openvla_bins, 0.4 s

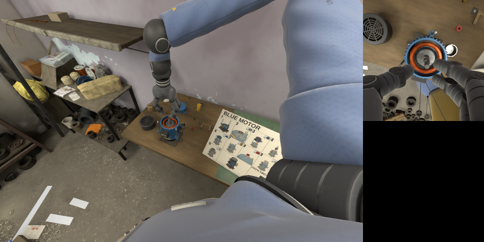R -76 -46 666, 1 64 77, 98 15 -13, 33, tips 0 -28 177, 15 27 178, -15 26 178. Base. Head -20 49. Camera 713, 0 -65 -76

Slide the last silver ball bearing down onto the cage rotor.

128 126 126 128 128 128 54 128 128 128 128 128 128 128 128 128 128 128 128 128 128
